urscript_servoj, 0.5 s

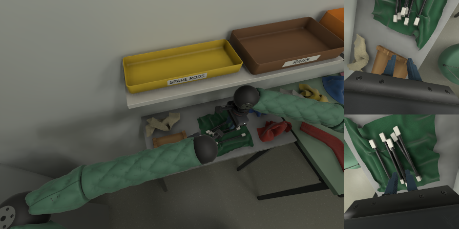R joints 82 41 -77 111 87 -100 -23, 718 -120 62, 0 0 -100, 100 4 0, 22. L joints 96 44 -91 130 75 -82 9, 634 75 79, 34 -10 -93, -93 -20 -32, 30. Torso joints 452. Base. Camera 417 211 748, 52 -9 -85, -21 -98 -3
servoj([1.4396, 0.7091, -1.3388, 1.9381, 1.5190, -1.7419, -0.3955]) # right
rq_move(205) # right
servoj([1.6708, 0.7665, -1.5950, 2.2722, 1.3020, -1.4364, 0.1484]) # left
rq_move(185) # left
set_torso([0.452])
set_base([0.000, 0.000, 0.0000])

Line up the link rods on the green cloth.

servoj([1.4388, 0.7088, -1.3395, 1.9373, 1.5181, -1.7413, -0.3962]) # right
servoj([1.6664, 0.7845, -1.6599, 2.4204, 0.9513, -1.4953, 0.3068]) # left
rq_move(176) # left
set_base([0.000, 0.000, 0.0001])
